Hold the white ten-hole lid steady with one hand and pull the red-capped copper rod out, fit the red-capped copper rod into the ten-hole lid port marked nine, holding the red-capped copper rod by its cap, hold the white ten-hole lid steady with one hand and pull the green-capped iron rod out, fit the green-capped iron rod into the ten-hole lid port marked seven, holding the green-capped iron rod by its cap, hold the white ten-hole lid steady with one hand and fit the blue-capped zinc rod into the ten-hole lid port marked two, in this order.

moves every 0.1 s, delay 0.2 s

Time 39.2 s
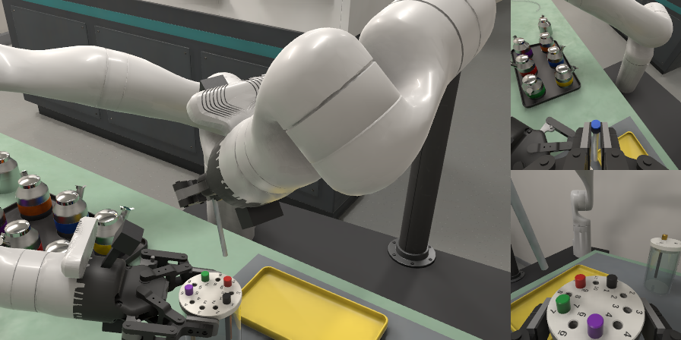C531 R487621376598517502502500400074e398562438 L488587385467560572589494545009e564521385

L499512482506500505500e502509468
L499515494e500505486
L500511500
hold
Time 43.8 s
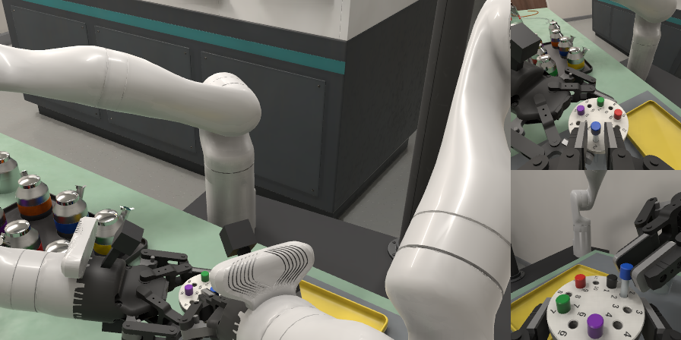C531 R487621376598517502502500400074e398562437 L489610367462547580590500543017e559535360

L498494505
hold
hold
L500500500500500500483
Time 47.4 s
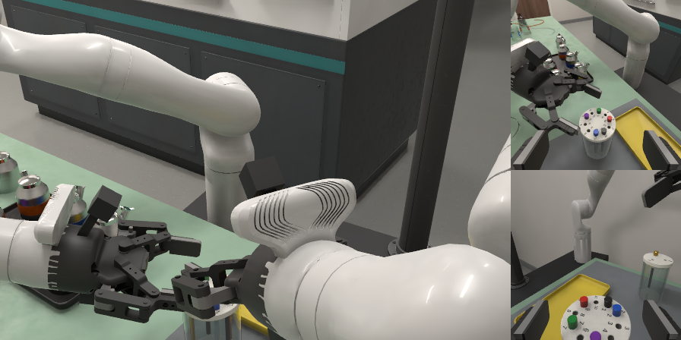C531 R481608376598518502502500400085e399555441 L494588356462548579590500544085e570528353

R481478500e502495504
R490488500e500499501
R497496500e499501499
Re499502499
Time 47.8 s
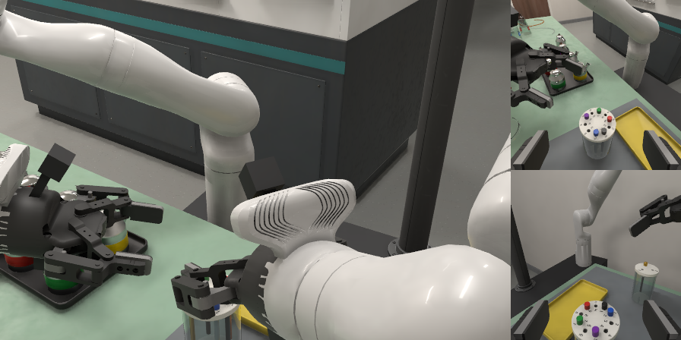C531 R471597376598518501501500400085e401549445 L494588356462548579590500544085e570528353

hold
hold
hold
hold
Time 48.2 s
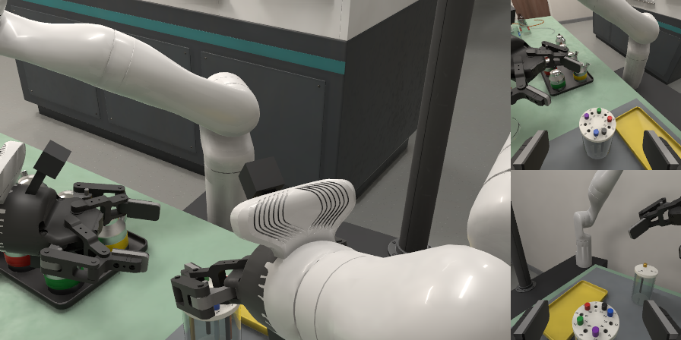C531 R471596376598518502502500400085e401549445 L494588356462548579590500544085e570528353

hold
hold
hold
hold
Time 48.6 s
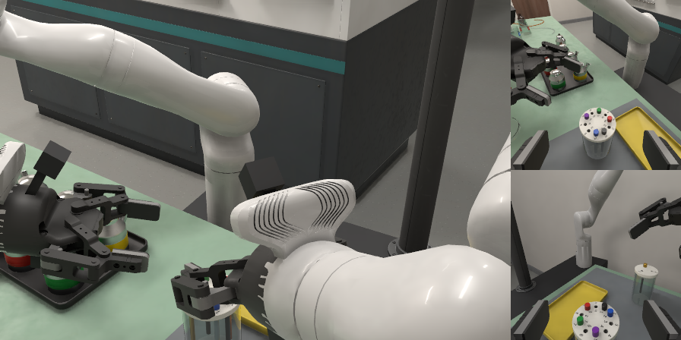C531 R471596376598517502502500400085e401550445 L494588356462548579590500544085e570528353

hold
hold
hold
hold
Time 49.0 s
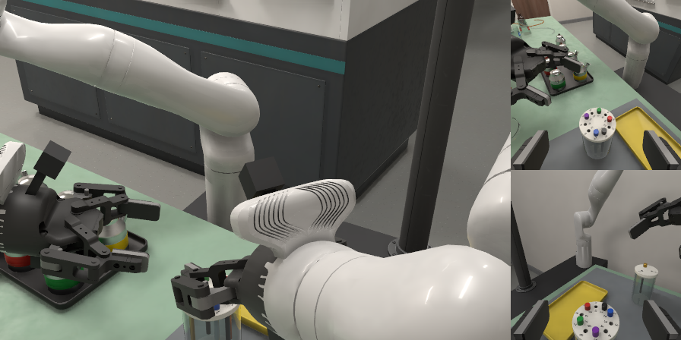C531 R471596376598517502502500400085e401550445 L494588356462548579590500544085e570528353

done
